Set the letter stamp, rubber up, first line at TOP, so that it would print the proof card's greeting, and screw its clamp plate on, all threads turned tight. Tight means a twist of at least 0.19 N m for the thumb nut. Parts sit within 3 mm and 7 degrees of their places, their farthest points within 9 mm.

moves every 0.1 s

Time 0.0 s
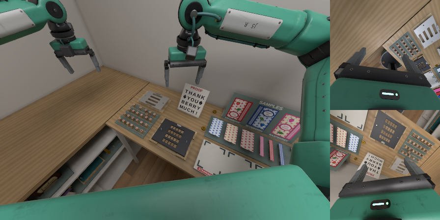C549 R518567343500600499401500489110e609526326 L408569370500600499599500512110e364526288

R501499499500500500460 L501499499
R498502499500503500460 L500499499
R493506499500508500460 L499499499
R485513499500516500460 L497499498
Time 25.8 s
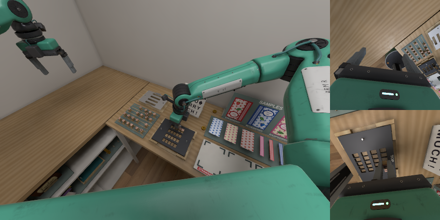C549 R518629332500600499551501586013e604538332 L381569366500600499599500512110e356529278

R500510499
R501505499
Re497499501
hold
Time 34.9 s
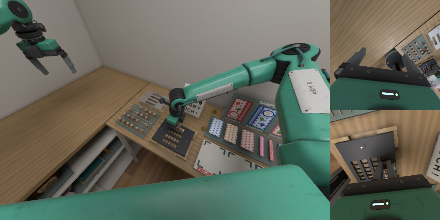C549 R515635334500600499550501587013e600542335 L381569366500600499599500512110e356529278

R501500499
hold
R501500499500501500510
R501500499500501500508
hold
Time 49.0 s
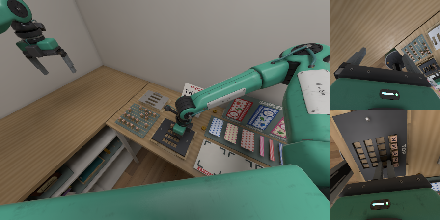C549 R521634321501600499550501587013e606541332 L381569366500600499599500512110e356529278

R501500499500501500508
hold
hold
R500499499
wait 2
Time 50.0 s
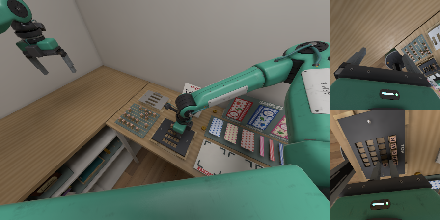C549 R520631322500600499551501586025e606540332 L381569366500600499599500512110e356529278

R472483506
R458489510e458493516
R450495513e448497517
R447499514
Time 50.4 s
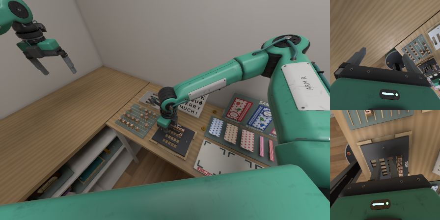C549 R501627327500600499551501586025e590538337 L381569366500600499599500512110e356529278

R447500514
R447499514
R447498513501500500500
R447499513
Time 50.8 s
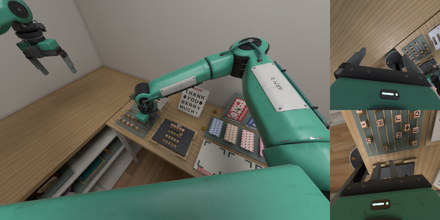C549 R478627333501600499551501586025e568541342 L381569366500600499599500512110e356529278

R447499514e449506500
R448499514
R449501514
R455507512
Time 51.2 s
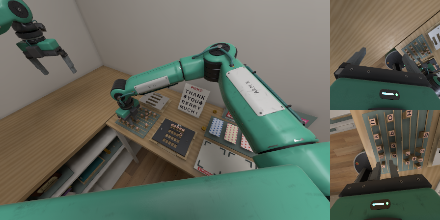C549 R455628340501600499551501586025e546544341 L382569366500600499599500512110e356529278

R464513510
R480518506
R494520503
R501516501
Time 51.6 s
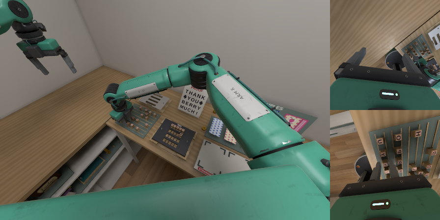C549 R447636342501600499551501586025e536551339 L382569366500600499599500512110e356529278

R502510500
R501505499
hold
hold
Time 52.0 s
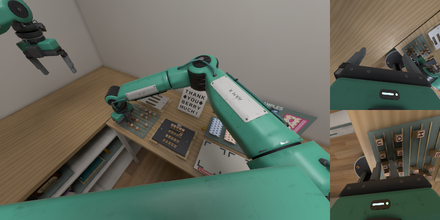C549 R447638342501600499551500586025e535552339 L382569366500600499599500512110e356529278

hold
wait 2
R501499499500500500484
hold
hold
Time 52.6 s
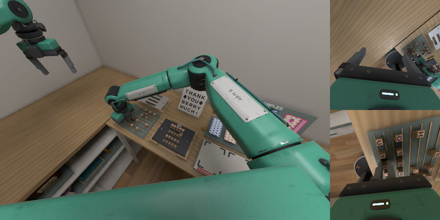C549 R447638342501600499551500586013e535552339 L382569366500600499599500512110e356529278

hold
hold
R501499499500500500495
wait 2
R501492499
R502483499
R506472498
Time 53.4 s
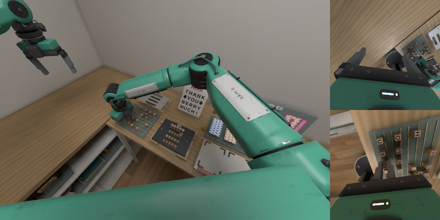C549 R447633342501600499551500586013e536550339 L382569366500600499599500512110e356529278

R513466496
R530472492
R546484487
R555493485
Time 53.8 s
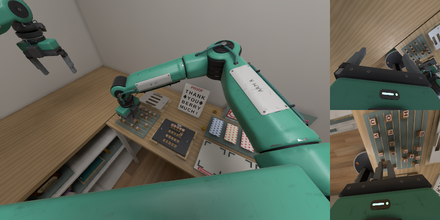C549 R459624339500600500551500586013e549542341 L382569366500600499599500512110e356529278

R556498486e549490503
R556500485e548491500
R555500485
R556500485
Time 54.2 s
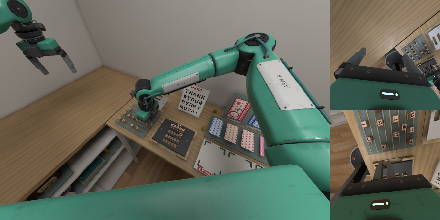C549 R485623332500600499551500586013e570537341 L381569366500600499599500512110e356529278

R556500485
R556501485
R555501485e551497487
R550504487500500500500e546497485
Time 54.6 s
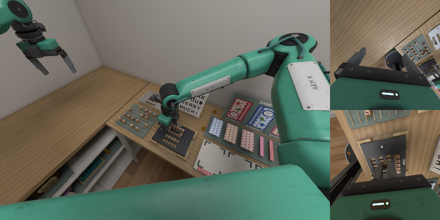C549 R508624326500600499551501586013e593537336 L381569366500600499599500512110e356529278

R541507489e538502486
R526513493
R511517497
R503515498
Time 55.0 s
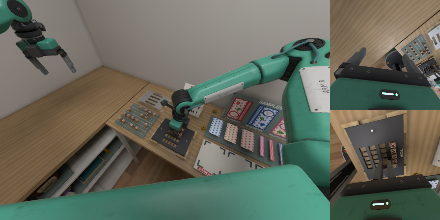C549 R517628324500600499551501586013e603538333 L381568366500600499599500512110e356529278

R501510499
R501505499
hold
hold
